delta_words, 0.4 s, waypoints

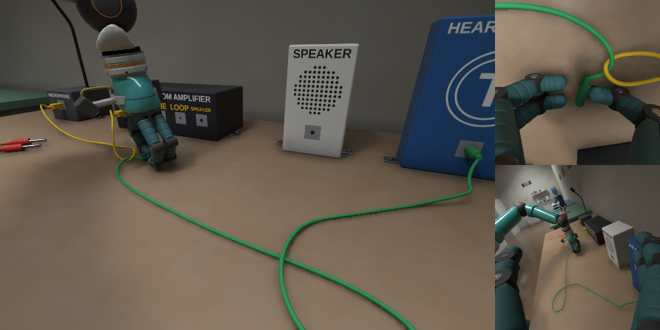R 345 -172 174, -83 7 56, 55 29 78, 126, tips 0 -75 146, 12 74 147, -12 74 147. L -166 170 401, 9 99 8, -70 1 72, 22, tips 0 20 130, 12 -19 131, -12 -19 131. Base. Head 23 24. Camera 171, 0 41 91, 100 0 0

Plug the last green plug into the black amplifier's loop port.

R right 0 L down 5 tipaway 0 close 11t500495500i500507500m500507500 B500500500
